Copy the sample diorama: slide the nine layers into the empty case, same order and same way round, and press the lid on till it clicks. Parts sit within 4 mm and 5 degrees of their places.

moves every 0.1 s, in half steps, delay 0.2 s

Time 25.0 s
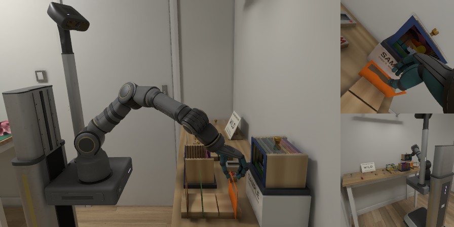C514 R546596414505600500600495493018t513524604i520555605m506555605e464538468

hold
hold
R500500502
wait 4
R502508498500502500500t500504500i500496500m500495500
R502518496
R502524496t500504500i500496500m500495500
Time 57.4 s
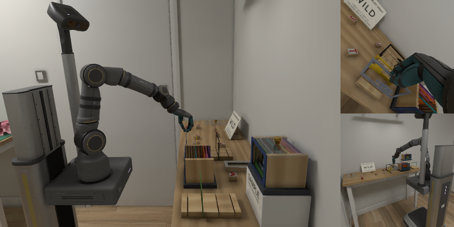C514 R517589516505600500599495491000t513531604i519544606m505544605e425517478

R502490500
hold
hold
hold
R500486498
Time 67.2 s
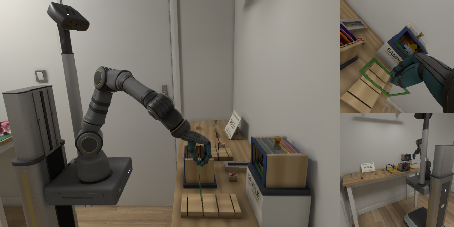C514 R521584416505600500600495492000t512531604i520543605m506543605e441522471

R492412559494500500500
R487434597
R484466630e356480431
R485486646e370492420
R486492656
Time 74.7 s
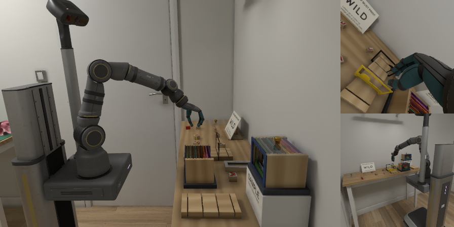C514 R527582513505600500600495492018t513523604i520554605m506554605e430514482

R502440498e500440500
R502442498e500440500
R500440498e500440500
R500438498e500440500
R500438498e500440500
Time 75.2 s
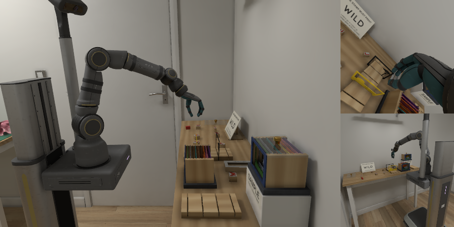C514 R528570513505600500600495492018t513523604i520554605m506554605e430502482

R500440498e500440500
R502442498e502440500
R502450498e502440502
R502462498e504450504
R500478500
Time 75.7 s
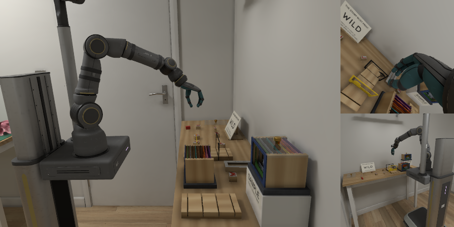C514 R527558513505600500599495492018t513523604i520554605m506554605e430491482

hold
hold
hold
hold
B506499500
B519498499
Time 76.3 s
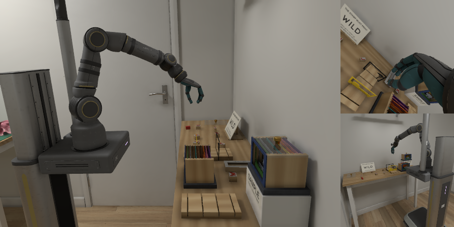C514 R527555513505600500600495492018t513523604i520554605m506554605e431485482

B535497498
B548496498
B554495498
B554495498
B546496498
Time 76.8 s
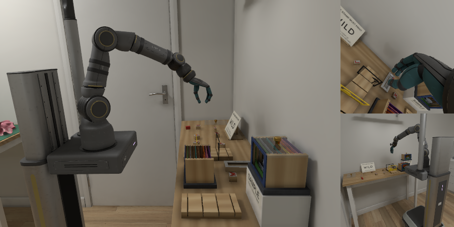C514 R540555511505600500599495491018t513523604i520554605m506554605e443485480

B533498498
B516499499
hold
hold
hold
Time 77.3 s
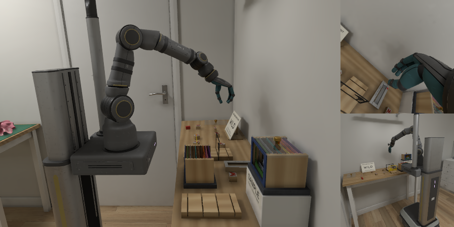C514 R561555506505600500599495491018t513523604i520554605m506554605e463485476

hold
hold
hold
R498514500
R496532504
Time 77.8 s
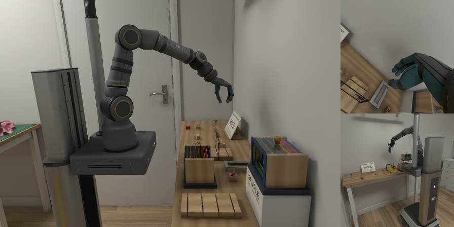C514 R560555506505600500599495491018t513523604i520554605m506554605e463485476

R491568511
R485598517500498500500
R482628523
R478646528500496500500
R478650526
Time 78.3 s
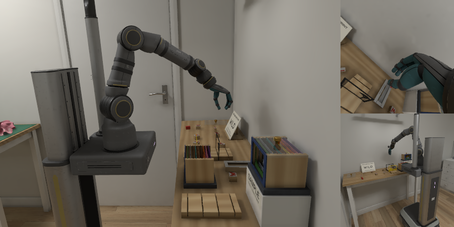C514 R559565508505600499599495491018t513523604i520554605m506554605e465486478

R480644524
R485616515
R491584509
R496548502
hold
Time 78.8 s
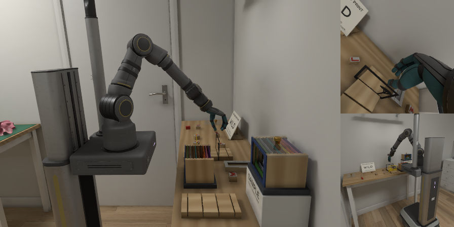C514 R555591513505600499600495492018t513523604i520554605m506554605e471492492

hold
hold
hold
hold
R500512498t500506500i500496500m500495500
R500522498
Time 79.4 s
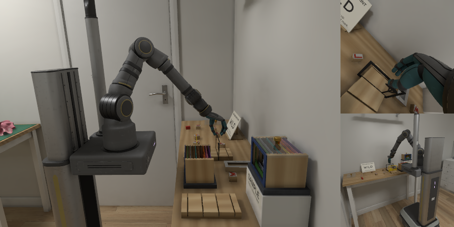C514 R555596513505600499600495492018t513523604i520554605m506554605e472495498

R500528498i500495500m500494500
R500524498500502500500t500505500i500495500m500494500
Rt500504500i500495500m500494500
Rt500504500i500495500m500494500
Rt500505500i500495500
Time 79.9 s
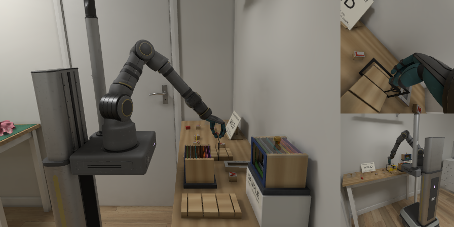C514 R555600513505600499600495492005t513530605i520548605m506547606e472498502

Rt500501500i500497500m499499499
Ri500500499m499499499
Rt500501499
R502490498i500502500
R502476498i500501500
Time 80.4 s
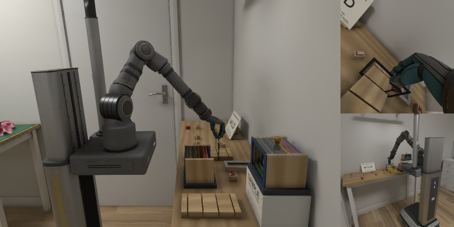C514 R555600513505600499599495491000t513532605i520544605m505544606e472499503

R502452498
R500434498
R500426498
R500430498
R500446498
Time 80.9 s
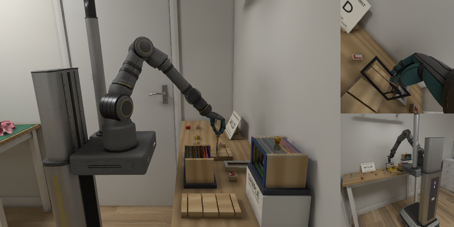C514 R555593513505600499599495491000t513532604i520546605m505544606e472495497

R500464498
R500480498
hold
hold
hold
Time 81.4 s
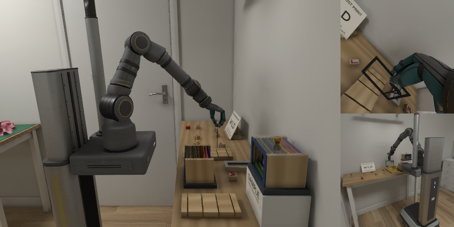C514 R555585513505600499599495491000t513532604i520546605m505544605e470490489

hold
R502486498500510500500
R500468498500524500500
R498440498500552500500
R494422496500576500500
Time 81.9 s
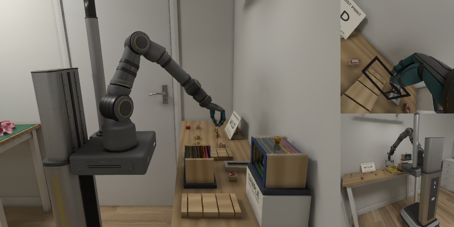C514 R555584513505600499599495489000t513532604i520546605m505544605e469490489

R485422491500598500500
R475434486500612500500
R464454481500620500500
R458472477500624500500
R454484475498624500500t499501500
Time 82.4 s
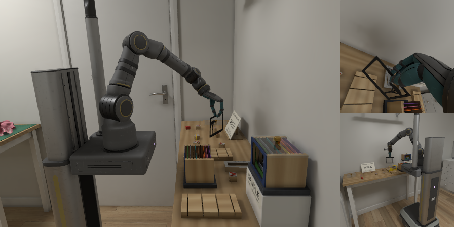C514 R553571512504600497580495440000t513532604i520546605m505544605e468490490

R452492474498624500500
R452496472498624500500
R452500472498626500500
R452500472498626502500
R452500472498626502500t500501499
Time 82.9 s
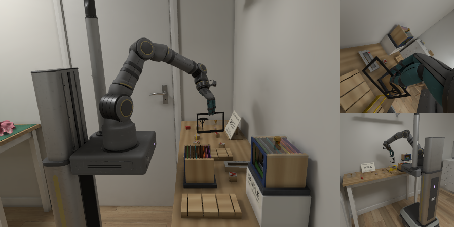C514 R544568507502600495511495401000t512532605i520546605m505544605e472496498

R452500470498624502500
R451500468498624502500
R451500466498624502500
R451498462498626502500
R450500446498626502500e504486474
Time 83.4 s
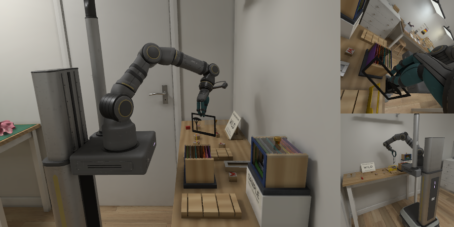C514 R534569502497600495436494424000t512532604i520546605m505544605e480501500

R446500426498620502500e487486493
R452498393500592502500e479482492
R458498367500558500500
R465498352
R469500354500512500500
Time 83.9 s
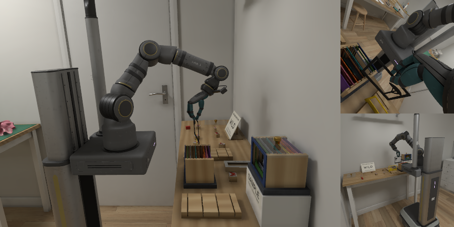C514 R525569490493600498401493487000t512532604i520546605m505544605e480499497

R477510383
R484520421
R493520456
hold
hold
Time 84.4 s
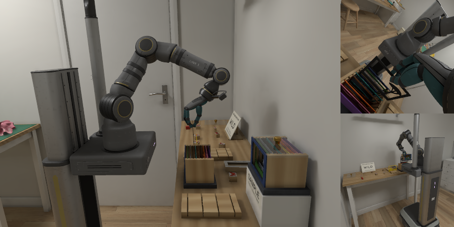C514 R520570467493600499400493496000t512532604i520546605m505544605e479496491

hold
R500500498
hold
hold
R498502498502500504500
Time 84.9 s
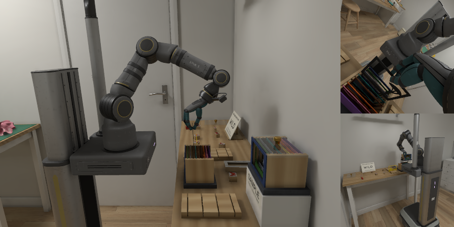C514 R520571466493600498400493496000t512532604i520546605m505544605e480496491

R498502500502500506500
R498502500
hold
hold
R500500498
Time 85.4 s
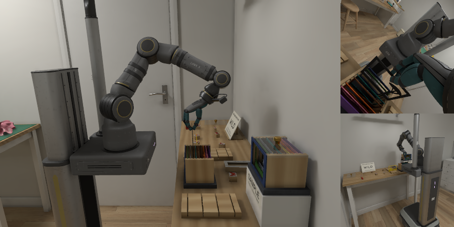C514 R519572466491600499401491495000t512532604i520546605m505544605e481497491

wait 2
R500502498
R500506498
R500508498
R500508498
R500510498
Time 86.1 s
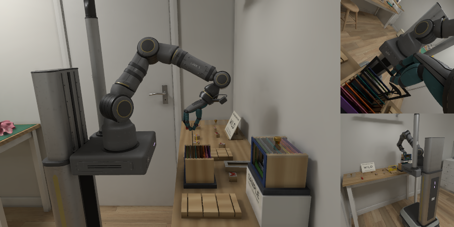C514 R519572466491600499401491495000t512532604i520546605m505544605e481497491

R500510498
hold
hold
hold
hold
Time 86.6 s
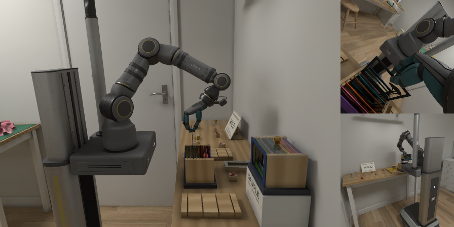C514 R519574466491600499401491495000t512532604i520546605m505544605e482498491

R500510500
R500524500
R502550500500500502500
R502572498
R502588498
R502594498500500502500
